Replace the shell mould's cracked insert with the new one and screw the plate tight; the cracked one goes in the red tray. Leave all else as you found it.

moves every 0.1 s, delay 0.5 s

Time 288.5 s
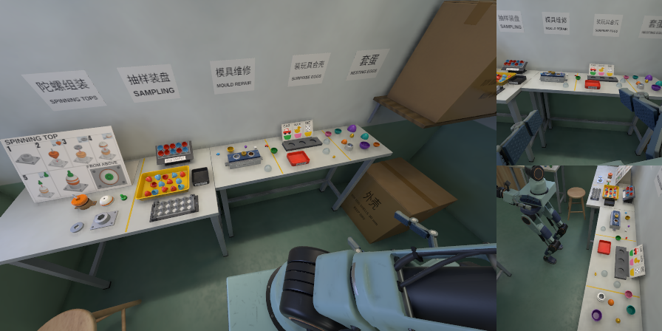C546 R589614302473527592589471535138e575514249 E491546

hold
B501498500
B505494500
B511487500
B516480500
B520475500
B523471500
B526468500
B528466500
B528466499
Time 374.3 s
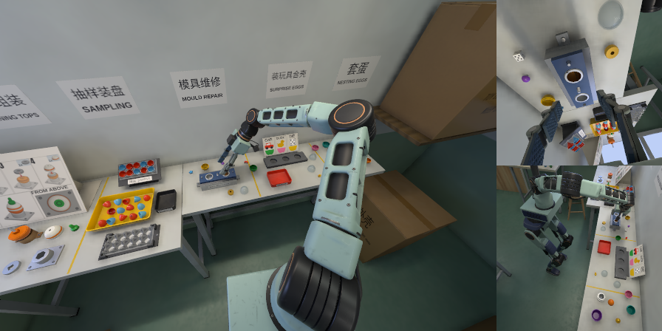C546 R473647394444582487523500403070e566558341 E492546

R495506499
R497504499
hold
R500501500
R500500500500500500477
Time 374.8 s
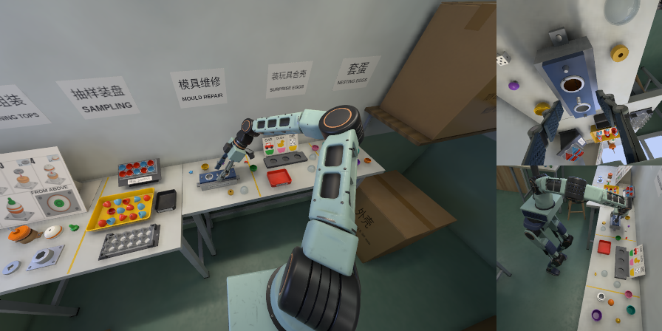C546 R468657392444581486524500403067e563564344 E491546

hold
R500500500
hold
hold
hold
hold
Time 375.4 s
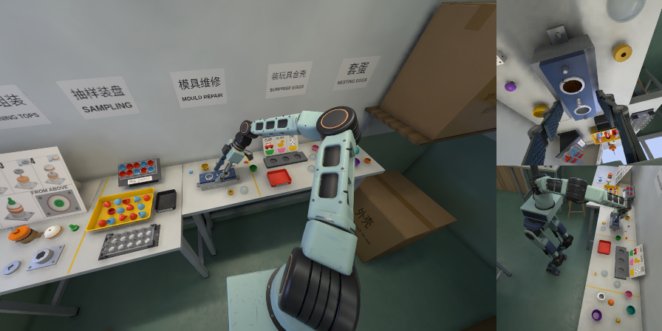C546 R466659392444581486524500403067e562565345 E491546

hold
R500495500
R500489500
R499479499
R498474496
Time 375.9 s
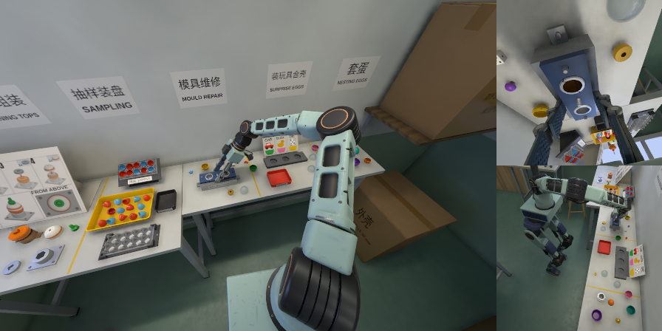C546 R466659392444581486524500403055e562565345 E491546

R492477482
R485486467
R480493458500500500500
R479497456
R480502457e493487495
R481508460e491492498
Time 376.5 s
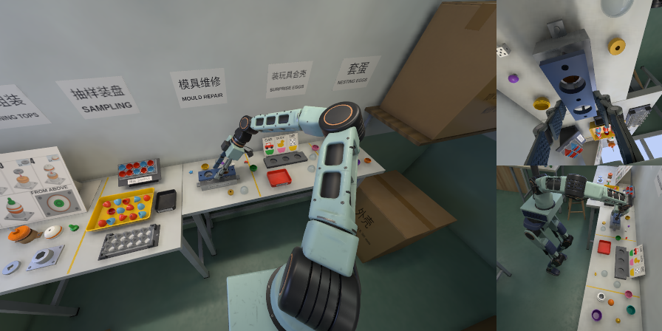C546 R466652391444582486524500403055e562560343 E491546

R487521472e490503505
R494534485499500500500e491514511
R499533496e494519512
R501524499e497515509
R501513500
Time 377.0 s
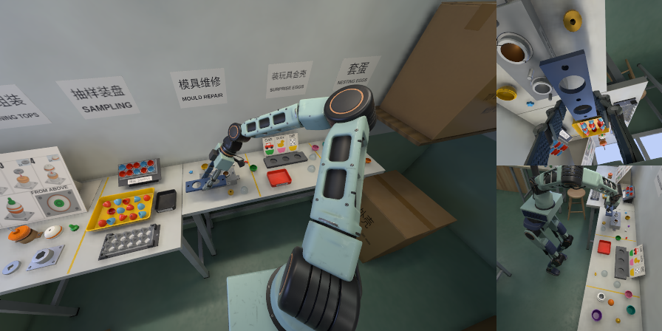C546 R456649370444582487523500403055e560549339 E491546

R501507500
hold
hold
hold
hold
